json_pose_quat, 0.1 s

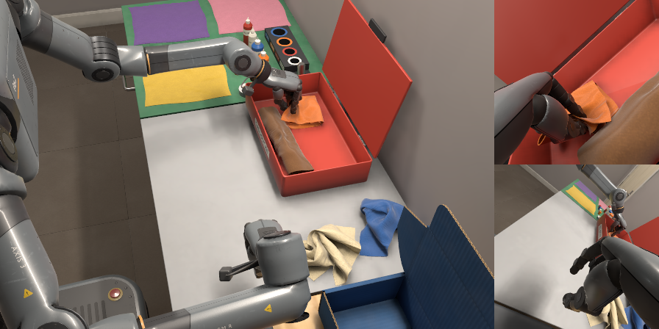R 485 -298 108, 2 8 -100, 13 99 8, 20, tips 17 21 124, 26 71 125, 6 44 75, -13 41 66. L 742 204 29, 22 -4 -97, -96 18 -23, 0, tips 14 -33 124, 24 -48 124, 6 -45 64, -14 -43 56. Base. Camera 300 -844 971, 20 67 -72, 96 -28 1
{"right": {"position": [0.485, -0.298, 0.108], "rotation": [0.006, 0.066, 0.997, 0.041], "gripper": 0.020, "thumb": [0.017, 0.021, 0.124], "index": [0.026, 0.071, 0.125], "middle": [0.006, 0.044, 0.075], "ring": [-0.013, 0.041, 0.066]}, "left": {"position": [0.742, 0.204, 0.029], "rotation": [0.074, -0.636, 0.763, -0.087], "gripper": 0.000, "thumb": [0.014, -0.033, 0.124], "index": [0.024, -0.048, 0.124], "middle": [0.006, -0.045, 0.064], "ring": [-0.014, -0.043, 0.056]}, "base": [0.000, 0.000, 0.000]}

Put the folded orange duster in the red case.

{"right": {"thumb": [0.017, 0.022, 0.124], "middle": [0.006, 0.043, 0.074], "ring": [-0.013, 0.041, 0.067]}, "left": {"position": [0.750, 0.203, 0.027], "rotation": [0.076, -0.636, 0.763, -0.091], "thumb": [0.018, -0.050, 0.119], "index": [0.023, -0.037, 0.119], "ring": [-0.013, -0.042, 0.057]}}
